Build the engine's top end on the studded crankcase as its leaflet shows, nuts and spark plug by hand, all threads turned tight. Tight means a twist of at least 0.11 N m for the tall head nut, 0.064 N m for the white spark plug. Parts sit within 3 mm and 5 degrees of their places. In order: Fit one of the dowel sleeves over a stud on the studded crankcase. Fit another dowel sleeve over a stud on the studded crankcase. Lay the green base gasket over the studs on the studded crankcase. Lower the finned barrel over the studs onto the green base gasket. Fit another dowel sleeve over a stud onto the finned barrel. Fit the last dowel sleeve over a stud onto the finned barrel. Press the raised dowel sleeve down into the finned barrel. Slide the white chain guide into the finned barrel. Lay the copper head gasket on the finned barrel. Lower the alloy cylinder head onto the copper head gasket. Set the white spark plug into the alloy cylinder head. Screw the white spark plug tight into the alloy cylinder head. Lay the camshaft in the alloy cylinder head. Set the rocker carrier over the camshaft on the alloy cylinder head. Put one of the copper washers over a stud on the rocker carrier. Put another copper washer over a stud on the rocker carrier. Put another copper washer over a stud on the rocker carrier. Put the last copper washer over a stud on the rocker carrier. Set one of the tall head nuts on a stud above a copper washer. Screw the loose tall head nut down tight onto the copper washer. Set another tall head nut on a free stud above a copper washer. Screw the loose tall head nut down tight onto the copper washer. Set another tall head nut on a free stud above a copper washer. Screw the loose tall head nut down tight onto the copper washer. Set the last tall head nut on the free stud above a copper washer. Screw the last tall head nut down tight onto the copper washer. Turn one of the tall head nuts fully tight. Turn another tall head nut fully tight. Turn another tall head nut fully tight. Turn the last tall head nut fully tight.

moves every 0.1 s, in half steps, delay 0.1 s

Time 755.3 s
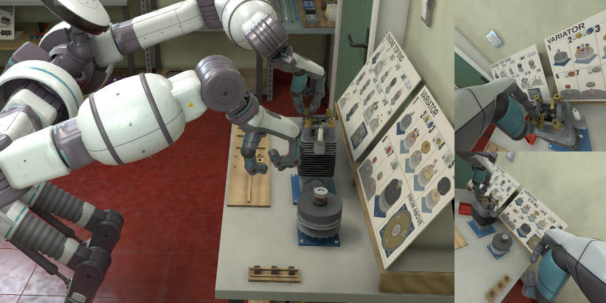C529 R524649498499600500596501529009t524537633i526579635m509554593e394628469 L554660600504600502415504447000t515458653i531431654m509445587e493614694

hold
Lt497497499i503501500
Lt495500499i504498500
Li504497500
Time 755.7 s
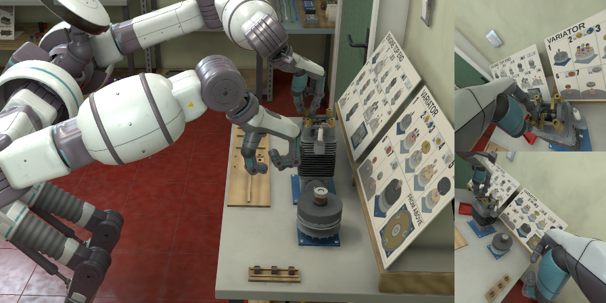C529 R524649499499600500596501529009t524537633i526579635m509554593e394628469 L555660601504600502415504447000t509455653i536435654m509445587e493614694

Lt501504500i500494500
Lt508508500i493492500
Lt514508500i488492500
Lt513506500i488495500
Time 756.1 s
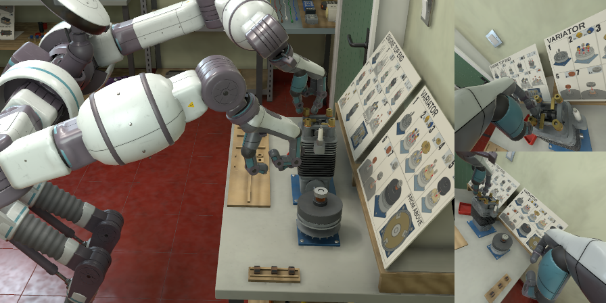C529 R524649499499600500596501529009t524537633i526579635m509554593e394628469 L555660601504600502415504447004t512460652i533427654m509445587e493614695

Lt508499500i493501500
Lt504493499i498507499
Lt502489498i501511498
Lt499490498i501510498
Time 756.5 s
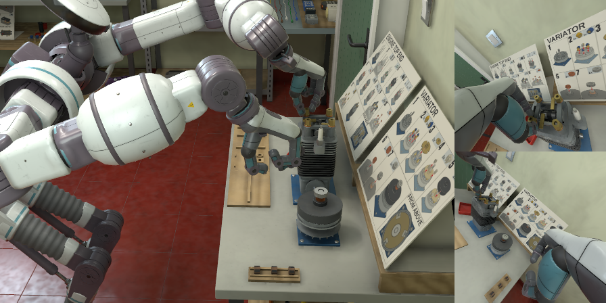C529 R524649499499600500596501529009t524537633i526579635m509554593e394628469 L555660601504600502415504447003t523460652i524428654m509445587e493614694

hold
Lt498491498i503509497
Lt497490498
Lt497489498i505510497
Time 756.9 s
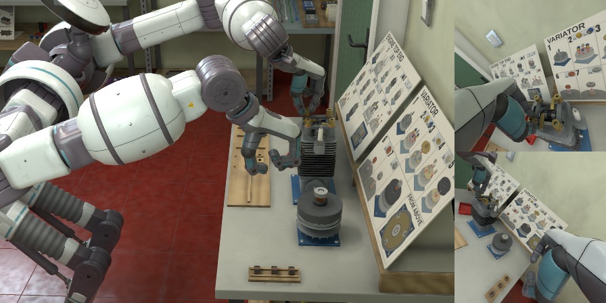C529 R524649499499600500596501529009t524537633i526579635m509554593e394628469 L555660600504600502415504447002t521460652i525429654m509445587e493614694

Lt497488498i504510498
Lt497487498i504511498
Lt498487498i502511497
Lt500487498i501511497
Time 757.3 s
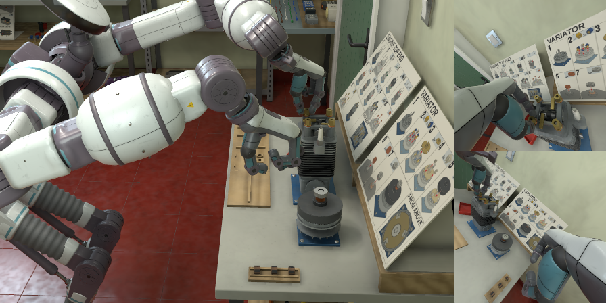C529 R524649499499600500596501529009t524537633i526579635m509554593e394628469 L554660600504600502415504447000t514457653i532432655m509445587e493614694

Lt497496499i503502499
Lt496499500i504499500
Lt496500500i505498500
Lt499503500i502496500
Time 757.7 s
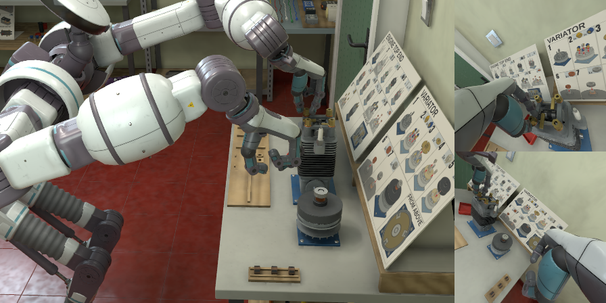C529 R524649499499600500596501529009t524537633i526579635m509554593e394628469 L555660601504600502415504447000t508455653i537434654m509445587e493614695

Lt505506500i496493500
Lt511508500i489492500
Lt514507500i487494500
Lt511502499i491499500
